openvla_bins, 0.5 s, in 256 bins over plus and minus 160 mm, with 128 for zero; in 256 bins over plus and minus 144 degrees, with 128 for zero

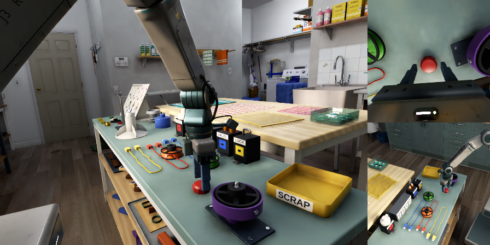R 48 152 561, 6 97 22, 21 20 -96, 62. Base. Camera 300, -6 -98 -21

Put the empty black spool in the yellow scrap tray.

137 79 93 128 124 127 143 128 128 128
